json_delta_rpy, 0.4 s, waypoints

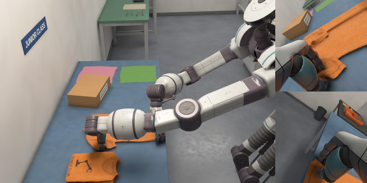R 625 105 820, 0 -1 -100, 4 100 -1, 16, tips 21 39 153, 30 75 154, 6 75 154. L 941 163 822, 0 -3 -100, -14 99 -3, 26, tips 21 -32 154, 30 -78 155, 6 -78 155. Base. Camera 687 1425 1892, 3 -86 -51, -100 -2 -4

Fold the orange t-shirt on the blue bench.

{"right": {"position": {"x": 1.0, "y": -6.3, "z": -4.5}, "rotation": {"roll": -0.3, "pitch": 0.1, "yaw": 0.0}, "grip": 0.03, "thumb": {"thumb_x": 0.2, "thumb_y": 5.4, "thumb_z": -0.1}, "index": {"index_x": 0.0, "index_y": -7.5, "index_z": 0.1}, "middle": {"middle_x": 0.0, "middle_y": -8.0, "middle_z": 0.1}}, "left": {"position": {"x": 1.3, "y": -6.6, "z": -3.9}, "rotation": {"roll": -0.5, "pitch": 0.0, "yaw": 0.0}, "grip": 0.07, "thumb": {"thumb_x": -0.1, "thumb_y": -10.7, "thumb_z": -0.8}, "index": {"index_x": 0.0, "index_y": 7.9, "index_z": 0.1}, "middle": {"middle_x": 0.0, "middle_y": 8.0, "middle_z": 0.1}}, "base": {"forward": 0.1, "left": 0.0, "turn_left": 0.0}}
